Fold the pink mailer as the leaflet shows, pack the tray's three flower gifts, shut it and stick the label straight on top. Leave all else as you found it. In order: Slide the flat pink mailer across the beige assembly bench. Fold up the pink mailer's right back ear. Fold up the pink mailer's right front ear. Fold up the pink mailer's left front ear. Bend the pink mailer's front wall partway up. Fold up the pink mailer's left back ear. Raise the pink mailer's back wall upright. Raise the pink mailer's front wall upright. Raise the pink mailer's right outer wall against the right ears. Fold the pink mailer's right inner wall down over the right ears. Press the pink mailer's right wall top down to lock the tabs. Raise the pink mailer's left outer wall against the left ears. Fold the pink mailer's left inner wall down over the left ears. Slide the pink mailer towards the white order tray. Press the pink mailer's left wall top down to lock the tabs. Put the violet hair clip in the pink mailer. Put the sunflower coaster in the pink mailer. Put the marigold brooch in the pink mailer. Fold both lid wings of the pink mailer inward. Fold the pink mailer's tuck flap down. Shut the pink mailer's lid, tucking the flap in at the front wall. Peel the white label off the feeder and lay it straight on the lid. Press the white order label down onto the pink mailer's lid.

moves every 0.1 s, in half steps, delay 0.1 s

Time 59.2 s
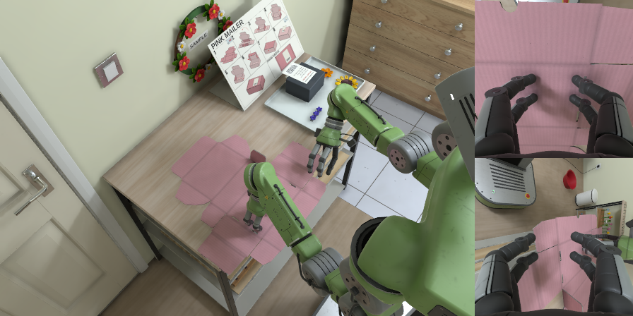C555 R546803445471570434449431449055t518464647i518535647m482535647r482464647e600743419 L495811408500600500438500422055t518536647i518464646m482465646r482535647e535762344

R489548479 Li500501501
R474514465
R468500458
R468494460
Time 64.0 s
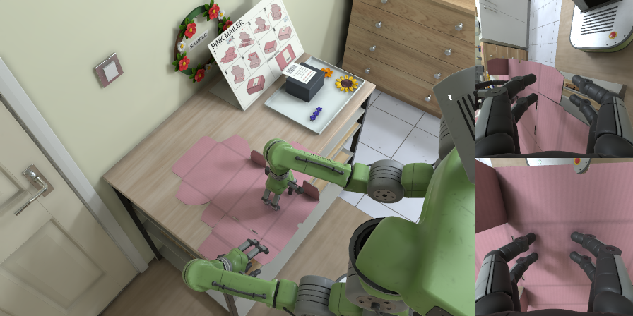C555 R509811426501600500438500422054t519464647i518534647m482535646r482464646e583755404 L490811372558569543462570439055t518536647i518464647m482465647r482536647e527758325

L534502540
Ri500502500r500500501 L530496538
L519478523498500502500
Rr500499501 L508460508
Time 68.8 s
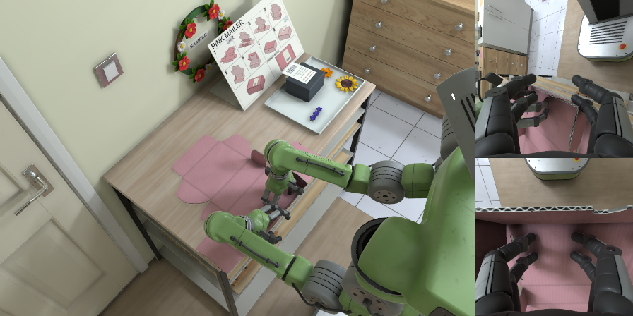C555 R509811427499600501437500422055t519464647i518535647m482536647r482464647e583755404 L507794392562571534462565434055t518536647i518464647m482465647r482538646e533747330

R508518500498500498500 L511518489498504498500r500490499
R508516500m500501500 L517532477496508494500r500491499
R506512500498502498500i500504501 L502532460496506494500
R506510500 L478516453496504496500r500498500
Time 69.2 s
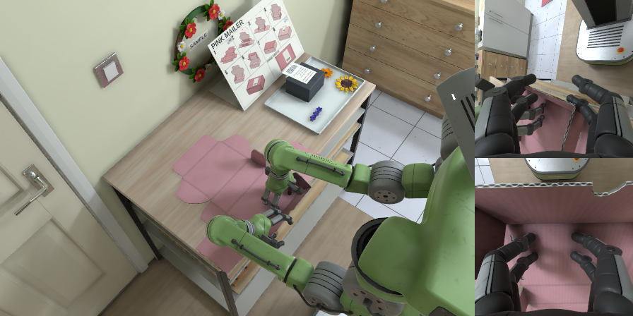C555 R509811427499600501437500422055t519464647i518536647m482537647r482465647e583755404 L509798389565570531461565434055t518536647i518464647m482465647r482529645e533748329

Rm500499500r500496501 L469472474r500501501
L464436502500500502500r500502501
L443442521507496510500r500504501
L417466530513492515500r500505501
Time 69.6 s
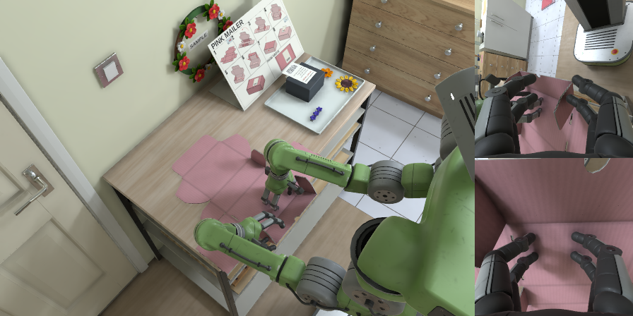C555 R509811427499600501437500423055t519464647i518536647m482536647r482465647e583755404 L501791385564570531461565434055t518536647i518464647m482465647r482530646e529742330

L402484535519490519500r500505500
L396494536521488521500
Rr500495500 L396498536521488521500
Ri500503500 L394502536521488523500
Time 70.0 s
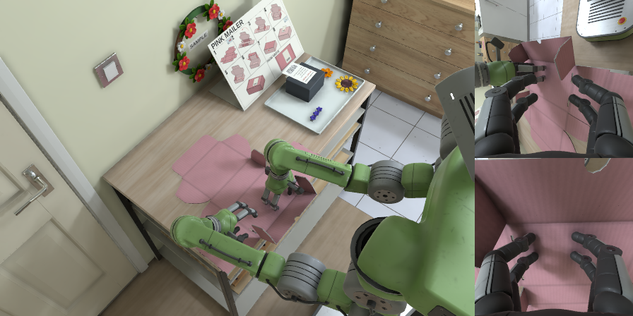C555 R509811427499600501437500423055t519464647i518536647m482536647r482465647e583755404 L479788393552572545457568440055t518536647i518464647m482465647r482535646e518743333

L398512537519488521500
L404524541515490515500
L412542547509494510500
R506508500500500500500r500496501 L426558546
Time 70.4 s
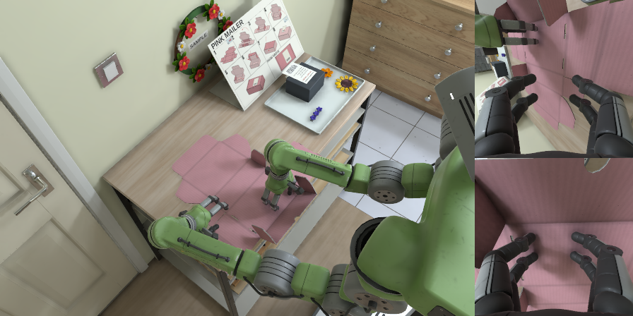C555 R509811427499600500437500423055t519464647i518536647m482536647r482464646e583755404 L456791402541571557453570446055t518536647i518464647m482465647r482535646e504746337

R508510498504500506500 L456566532
R510510495511500511500 L485564517
R512510495513502515500 L500542506
R512510497513502517500i500503501 L506516504
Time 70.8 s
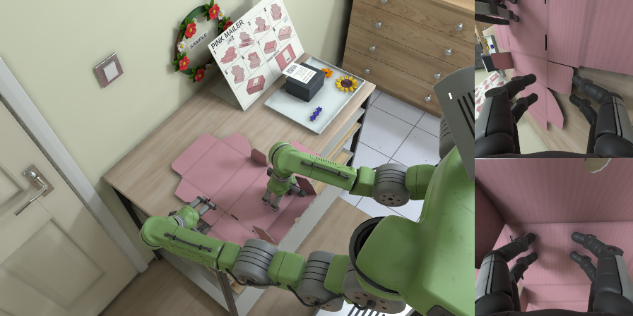C555 R509811426493600506437500423055t519464646i518536646m482536647r482463647e587757402 L448805408541571557453570447055t518536647i518464647m482465647r482535646e492743343

R508510498509500510500 L515504511
Rr500498501 L523502523
R506508500500500500500 L526500531
R506508502498500498500 L526498531
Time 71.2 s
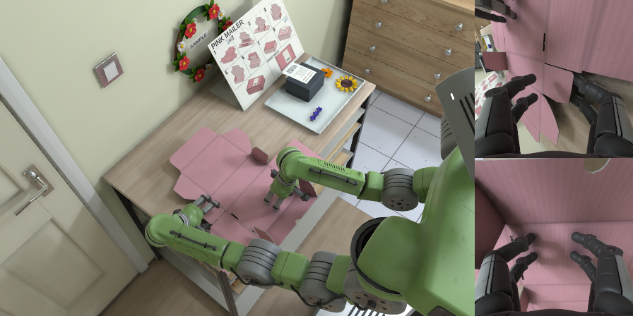C555 R510811426486598511436500423055t519464646i518536646m482536647r482463647e592760400 L451805412539572558452569446056t518536647i518464647m482465647r482535646e494745344

R504508502494500492500r500499500 L521482525498500502500
R502508502489500485500i500502501 L517470519494500504500t500499499
R500508502485500481500 L517464521494500504500
R502510502485500483500i500502501 L521466525496500504500t500498499
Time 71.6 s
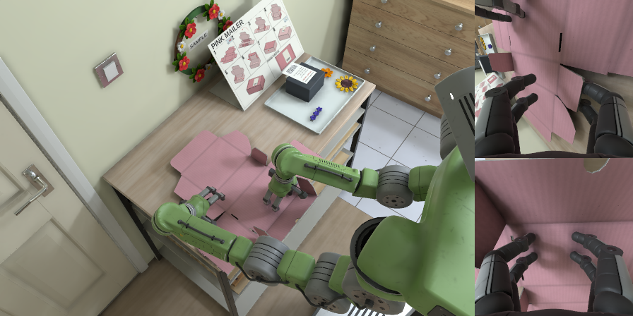C555 R509811426493600506436500423056t519464646i518536647m482535647r482463647e589758402 L455801417538574556451567444056t518537646i518464647m482465647r482536646e498746346

R504510502489500489500r500500501 L526472529496500504500t500498500
L528480531496500502500r500499500
Ri500501501 L530488534496500502500
Rr500500501 L532496536494500504500
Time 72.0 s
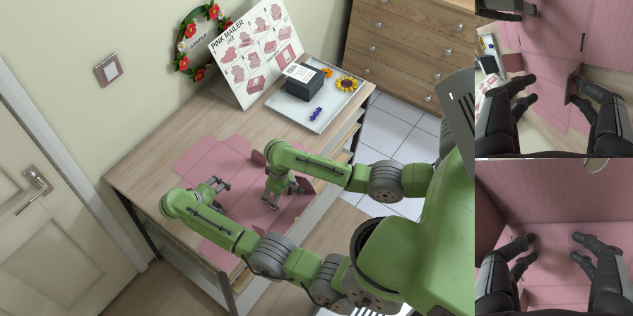C555 R509811427500600500436500423057t519464646i518537647m482536647r482463647e583755404 L460796423536577553449564442056t518536646i518464647m482465647r482536646e503746348

Ri500500501r500501500 L530504534492500506500t500498500
L530512534492500506500
Ri500499500 L528522531494498506500t500497500
L525528527494498504500
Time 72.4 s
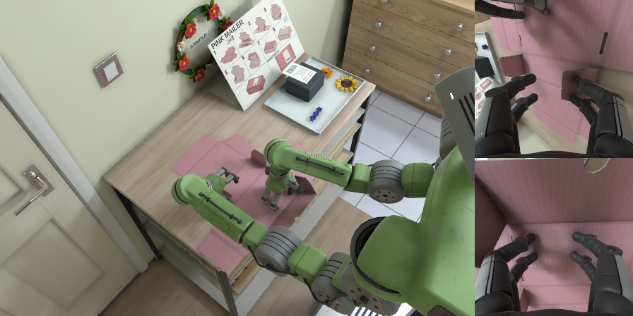C555 R509811427499600500436500423057t519464646i518537647m482536647r482463647e583755404 L466798431532581549447558439055t518536646i518464647m482465647r482536647e506746352

L521534523494500504500
Ri500498500 L517534519494500506500
Rr500502501 L511522509496500504500t501500501
Lt501501501
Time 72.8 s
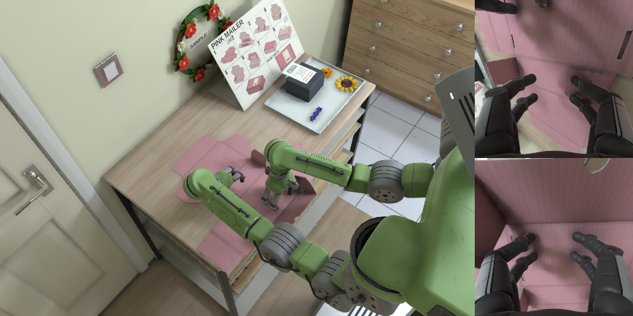C555 R509811427499600500436500423057t519464646i518537647m482536647r482463646e583755404 L470805435529584545445553436052t518533646i518464647m482465647r482536647e509748355

Ri500497500 L502502500
Lt500503500
Rt500497500i500500499m500503500r500499501 L502500498t500497500i500503500m500503499r500497500
R504510496t500491500i500507500m500510499r500492500 L493480488504500496500t499491500i500508500m500509499r500492500
R502510492t500486500i500514500m500518499r500484500 L483458477508500494500t500488500i500512500m500512500r500488500
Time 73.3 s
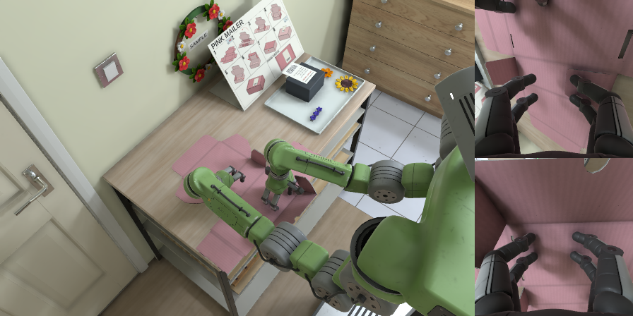C555 R509811427500600500436500423057t519464647i518537647m482536647r482464647e583755404 L470805435528585545444553436052t519532647i518464647m482465647r482535647e509748355

R499508490t500483500i500520500m500525499r500475500 L476448469510500493500t500495500i500512500m500512500r500488500
R500508492t500483500i500527499m500522499r500468498 L476450469510500491500t500495500i500505500m500505500r500495500
R500510492t500488500i500526498m500511500r500468497 L481450475505494490500i500505500m500505500r500495500
R502508494i500510499r500474495 L483452483501486486500t500496499i500505499m500505499r500496499
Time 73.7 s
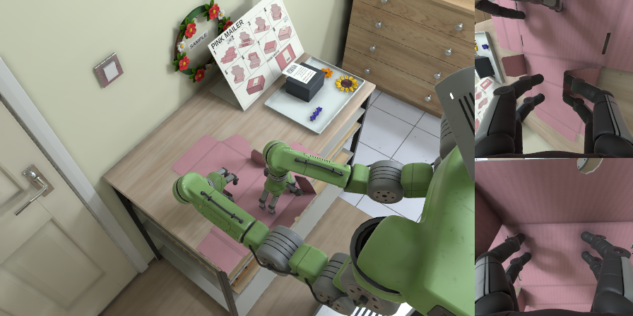C555 R508811425500600501437500423095t519445647i518556647m482559646r482447647e582755404 L465795429533580550447560439030t519522647i518477647m482477647r482523647e507746351

R500506494t500496500m500499501r500492498 L488470495499464472500t500491497i500514496m500514496r500486496
R500506492t500498500i500495501r500508502 L488484505496444456500t500499500i500502500m500502500r500498500
R497506490r500513503 L488492507493436448500t500503501i500498501m500497501r500502501
R497506490t499501500i500496501r500511502 L488494505491436444500
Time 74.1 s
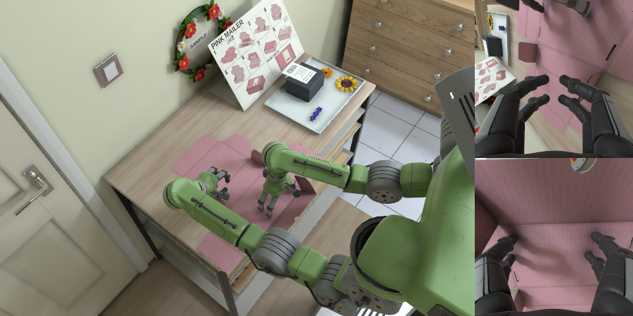C555 R507812424500600500436500423113t519436647i518566646m482561647r482427644e582755404 L462788428534574558478567429014t519515645i518485645m482486645r482515645e505743349

R497506490t500505501i500494502m500496501r500507503 L488494505493438440500
R499508490t500511502i500486503m500488502r500512504 L486494507493440438500
R502512494t500516502i500478502m500480501r500521504 L488494507493444436500
R504516496i500481501m500483501 L488494507493448434500
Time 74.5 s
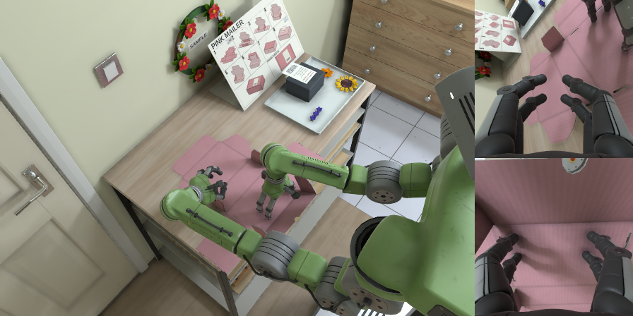C555 R506811423499600500436499423105t519439647i518560648m482556648r482435647e581755403 L459787430534562570541557429023t519520646i518480646m482480646r482520646e504742346

R506524498t500508500i500486500m500490500r500516501 L488494507492450432500
R508528500t500500499i500496500m500502500r500510500 L488494509492452430500e490500495
R508528500t500497500i500501500m500507500r500507500 L486496509494456428500e490504497
R508528500t500494500i500503500m500509500r500504500e502508500 L484496509494458426500e488512497
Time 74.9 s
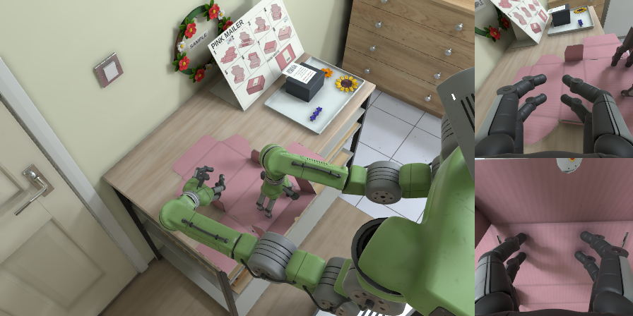C555 R505811422499600501436500423085t518449648i518551648m482544648r482442648e580755403 L456785432534549580585519452024t519520646i518480646m482480646r482520646e501740345

Rt500494500i500505500m500511500r500502500e502504500 L485494511494462424500e490514497
Rt500493499i500506500m500512500r500501500 L488498509494464422500e490512499
Rt500494499i500507500m500513500r500499500 L488504509494470424500
L490514509494474430500
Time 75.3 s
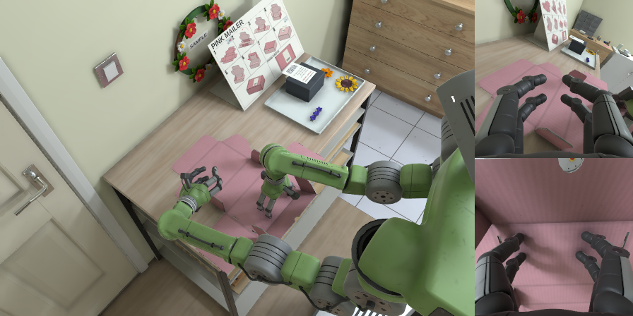C555 R505811423499600500436499423092t518444648i518552648m482546648r482443647e581754403 L453783434533534588591464479024t519520646i518480646m482480646r482520646e499742345

Rt500497500i500507500m500512500r500497501 L498538506495484452500
Rm500509499r500497500 L506564504499492478500
Ri500508499 L510572505500498494500
Rm500502499r500497500 L510568505
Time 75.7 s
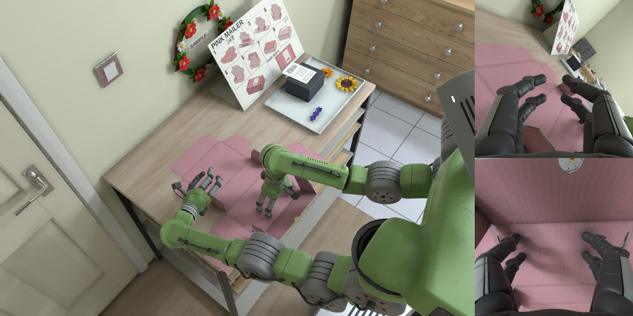C555 R505811423499600500436499423096t518440647i518552648m482558648r482442647e581754403 L453791435532524592574433492024t519520646i518480646m482480646r482520646e494743347

L506540504
Rm500501500
L500502500
hold
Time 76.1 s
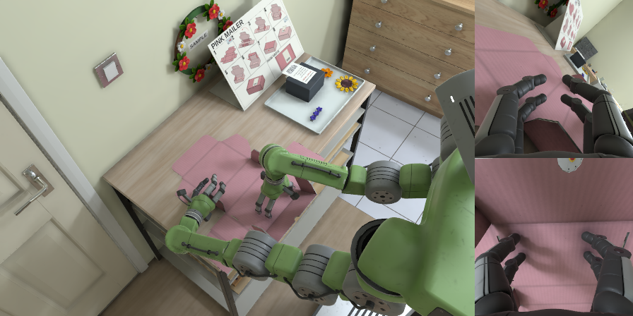C555 R505812422499600500436500423096t518439647i518552647m482560647r482442646e580754403 L454800436533524591574433491024t519520646i518480646m482480646r482520646e492744349

hold
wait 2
L500502502
L500502504
hold
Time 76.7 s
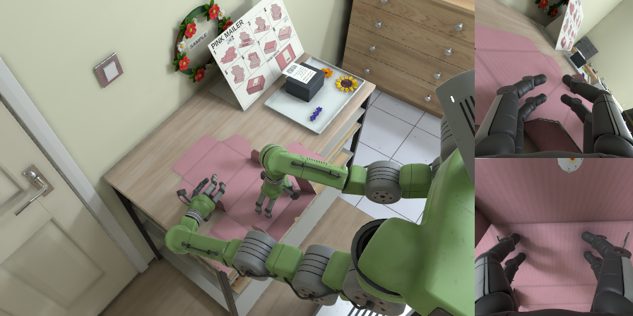C555 R505812422499600500436500423097t518439647i518552647m482560647r482442646e580754403 L454800436532524591574433492024t519520646i518480646m482480646r482520646e492744349

hold
hold
L508500494e521526487
L515496489502502502500e533534480
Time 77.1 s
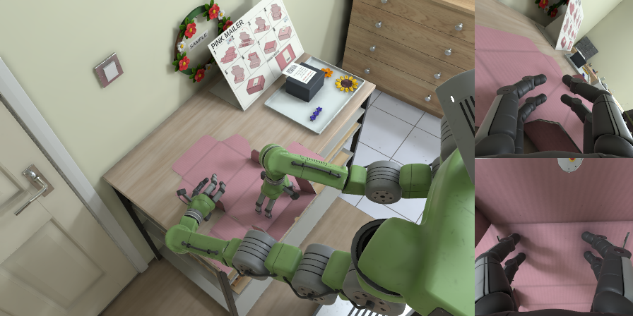C555 R505812422499600500436500423097t518439647i518552647m482560647r482442646e580754403 L454800436532524591574433492024t519520646i518480646m482480646r482520646e492744349

L519492487506504506500
L515486487509504510500
L517482485511506513500
L521480483513508515500
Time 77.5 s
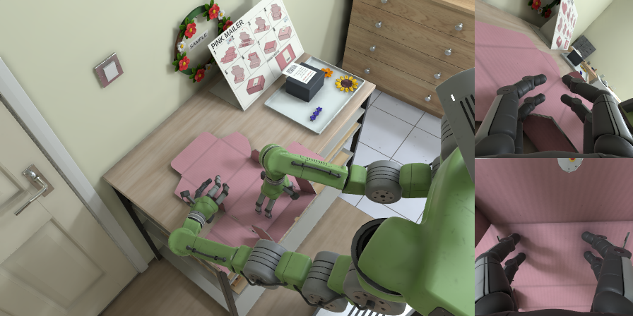C555 R505812422499600500436500423097t518439647i518552647m482560647r482442646e580754403 L458798433534522592577438486024t519520646i518480646m482477647r482520646e498750345

L523480481515508515500m500504500
L525482481517508515500
L529484476519508519500m500507499
Rt500499500i500511500m500502500r500495501 L532484470519508521500
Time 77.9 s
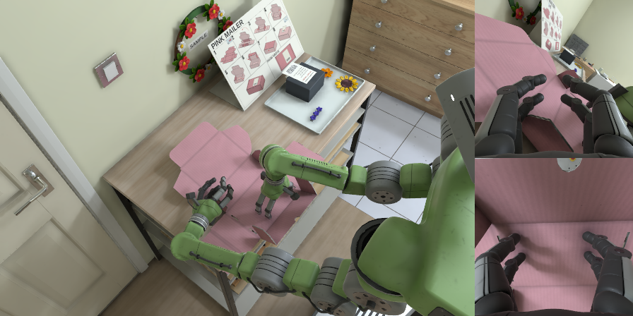C555 R505812422499600501436500423098t518439647i518554647m482560647r482442646e581754403 L462793429537515592584451474024t519520646i518480646m482475648r482520646e502753342

Ri500512500 L536484466519508515500m500509498
Ri500514499r500494500 L538486466518506507500m500509498
Ri500514499r500493500 L538490466514506503500m500509498
Ri500513498r500492500 L540496466510506501500
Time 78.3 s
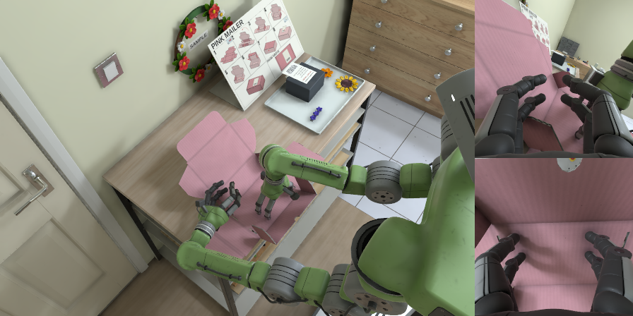C555 R505812422499600501436500423105t518438647i518559647m482562647r482442647e580754403 L469788422541507591587466464024t519520647i518480646m482479647r482520646e509758337

Rr500492500 L540502466506506502500
Ri500499500 L542508468504506502500
Ri500494501 L541518474502506502500
Ri500493501r500492499 L537526482502506502500m500502500
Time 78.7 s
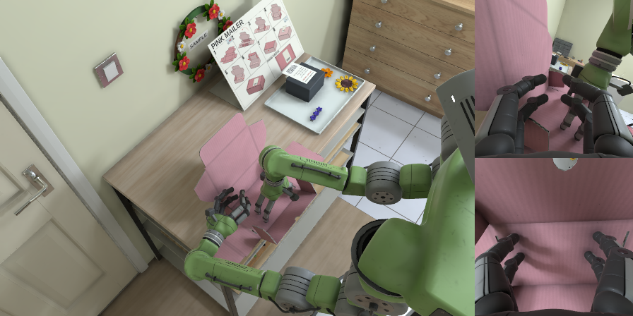C555 R505812422499600502436501423114t518438647i518568646m482561647r482440647e580754403 L477788415545504589586471458024t519520647i518480646m482484646r482520646e516761332

L526522491m500499500
Ri500496501 Lm500496501
Rm500502500r500492499 Lm500494501
Ri500496501r500498500 Lm500492502
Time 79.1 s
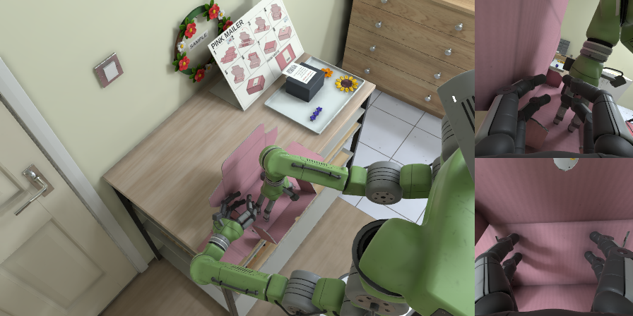C555 R505812422499600501436500423110t518438647i518565646m482562647r482434646e580754403 L481790413546504589586473457024t519520647i518480646m482488645r482520646e520763330

Ri500495501r500504500 Lm500491502
R510522501t500499500i500494500r500505500 Lm500490502
R514512507r500504500 Lm500489502
R521496515r500502500 Lm500489502
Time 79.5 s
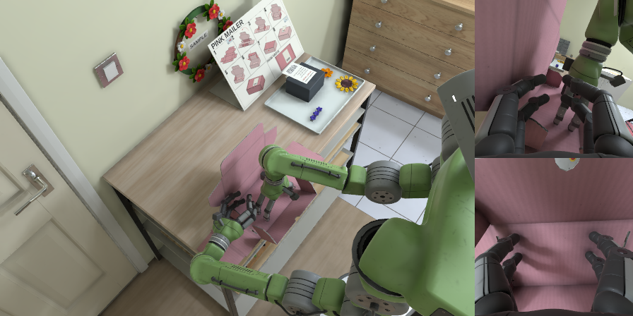C555 R505812422500600501436500423107t518439647i518563646m482563646r482437646e580754403 L481789413546504589586473457024t519520647i518480646m482485646r482520646e520763330

R525472523i500496501 Lm500489502
R521442525i500500501 Lm500488501
R517420513500500502500i500502500m500499500 Lm500488501
R514410493498502508500i500503500 Lm500488501
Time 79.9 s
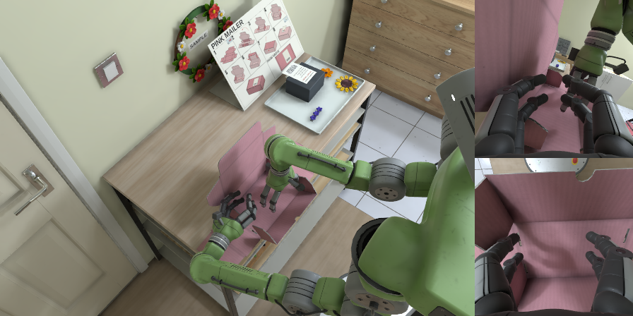C555 R510803427500600500436500423106t518438647i518560647m482563647r482438646e583752404 L481789413546505589586473457024t519520647i518480646m482483646r482520646e520763330

R524440455495506524500m500499500e565506477 Le494498502
R538478420492510540500 Lm500489501
R549498403489512549500 Lm500489502
R549504401487512553500 Lm500488502
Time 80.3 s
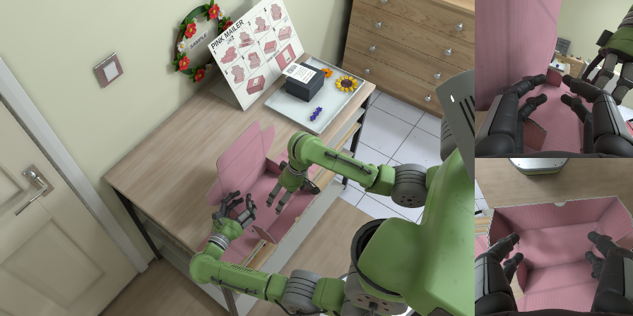C555 R516793415477597497434482427108t518438647i518562647m482562647r482438646e597753399 L481789413546505589586474457024t519520647i518480646m482481646r482520646e520763330

R543516404487512551500
R535528408491510549500
R520548421500508540500 Lm500492501
R505566434510508532500
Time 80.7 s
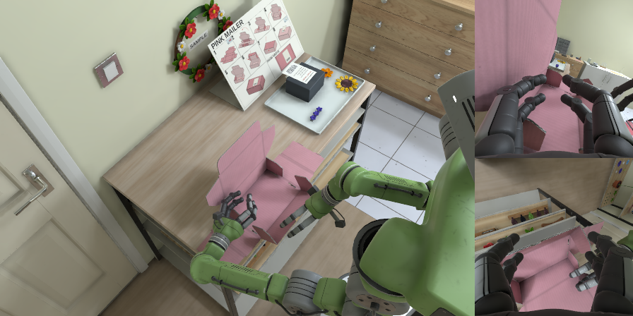C555 R523797394443582495440455434108t518438647i518562647m482562647r482438646e631760393 L482789413546505589586474457024t519520647i518480646m482478647r482520646e520763330

R495578442513506527500
R491578450513504523500 Lm500493500
R481558479509502516500 Lm500494500
R470534510
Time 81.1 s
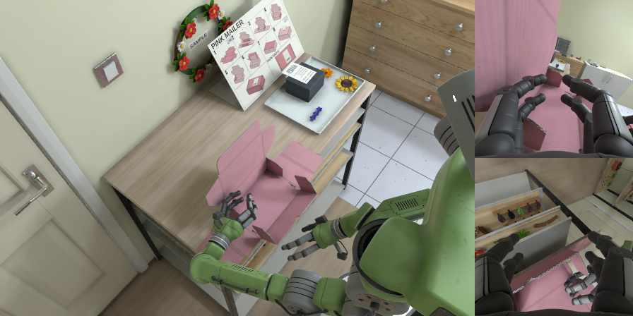C555 R522812383429570505446451432108t518438647i518562647m482562647r482438646e640763403 L481789413546505589586474457024t519520647i518480646m482479647r482520646e520763330

R467520522
R469510524498500498500 Lm500493501
R477492519496498494500
R483474515493496490500
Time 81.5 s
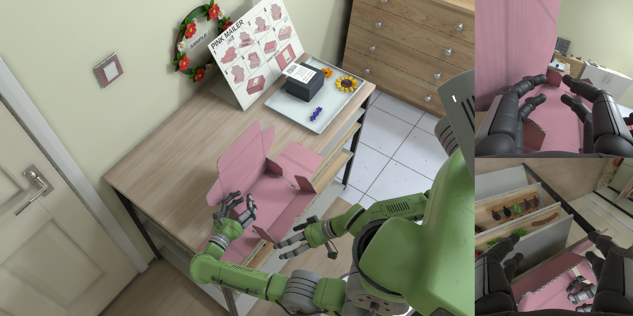C555 R515815387429570505446450432108t518438647i518562647m482563646r482438646e636766400 L481789413546505589586474457024t519520647i518480646m482479647r482520646e520763330

R483468517491496486500m500499500 Lm500493501
R479468519489498487500
R475472519489498487500
R473476521491496486500 Lm500493501
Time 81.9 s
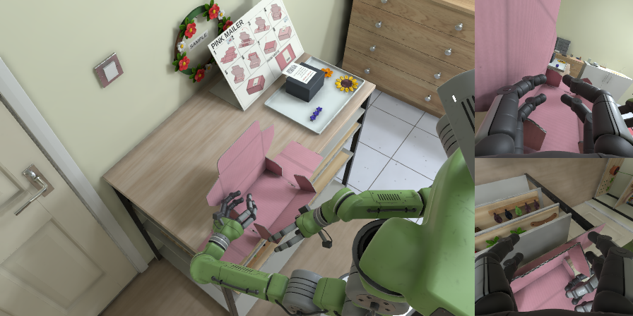C555 R512808391435576499444451434108t518438647i518562647m482562646r482438646e630765396 L481789413546505589586474457024t519520647i518480646m482480646r482520646e520763330

R471480524491496486500
R469484524491496488500 L502514500500502494500
R479490515r500502501 L502516494504512500500m500494501
R490496507498498498500 L503520490508522508500
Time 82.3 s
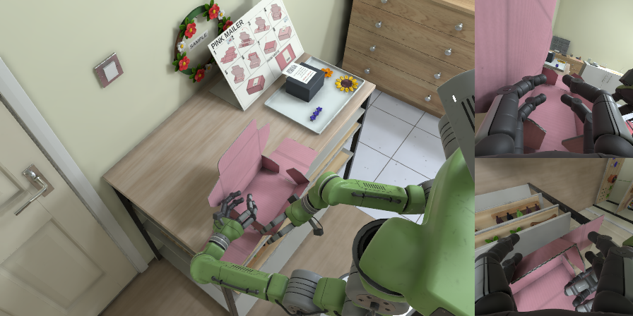C555 R507804395442581492441452435108t518438647i518562647m482562646r482436646e620765395 L482789413547505588586474456024t519520647i518480646m482480647r482520646e520763330

Rr500504501 L503520488511526513500
L505520488513526515500
L505520490515518517500
Rr500504502e492514500 L510520493517510517500
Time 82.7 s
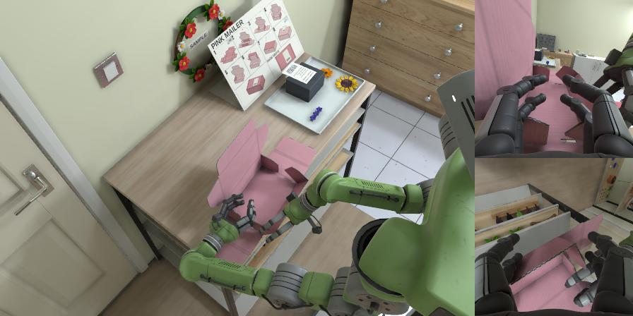C555 R506804396442581492441451436108t518438647i518562647m482562646r482436646e618764394 L482791410561505579579491440024t519520647i518480646m482479647r482519646e511760334

Rr500505502 L510518495511506509500m500496501
Rr500506502 Lr500504501
R496500498r500507502 Lm500499500r500505501
Rr500507502 Lm500501500
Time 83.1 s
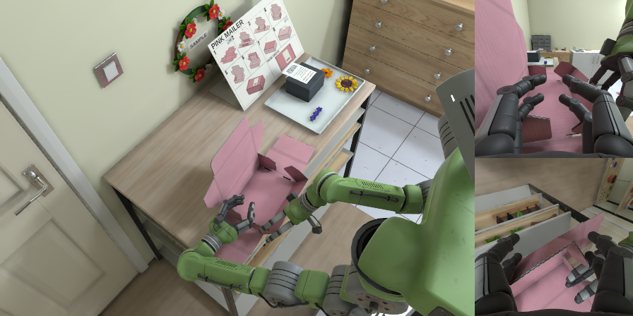C555 R507804396442581492440451436108t518438647i518562647m482562646r482435646e618765395 L482792409563505578578501437024t519520647i518480646m482475648r482517646e509759335

Rr500508502 Lr500506501
Lm500502500r500507501
Rr500508502
Rr500508502 L508514498502500496500m500502499r500507501
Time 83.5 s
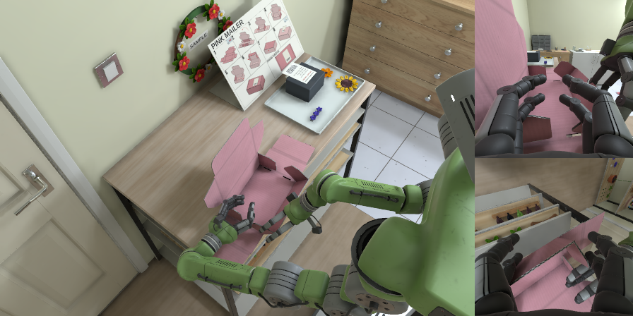C555 R507804396442581492440452436108t518438647i518562647m482562646r482437646e618765395 L482792409563505578578501437024t519520647i518480646m482477647r482517646e509759335

Lm500502499r500508501
hold
Rr500508502 Lm500501500r500508502
hold
